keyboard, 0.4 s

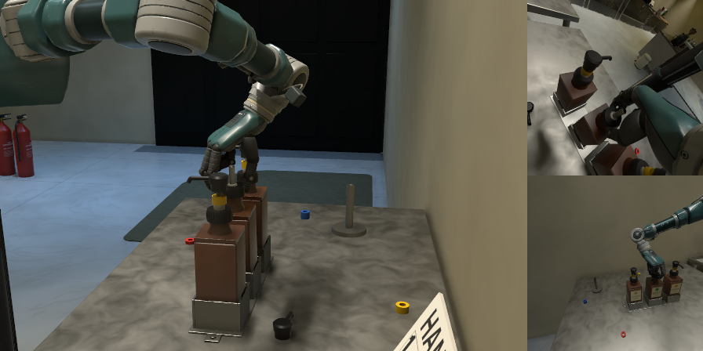R -57 303 1022, 1 100 -1, -94 1 -35, 32, tips 13 24 124, 24 73 125, 6 70 125, -10 40 60, -21 40 54. Base. Camera 506, 0 27 96, 100 0 0

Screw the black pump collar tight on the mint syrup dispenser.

> a1 f1 e49 x14 thumb -1 -13 4 index 0 6 2 middle 1 7 2 ring 0 1 -2 little 0 1 -1
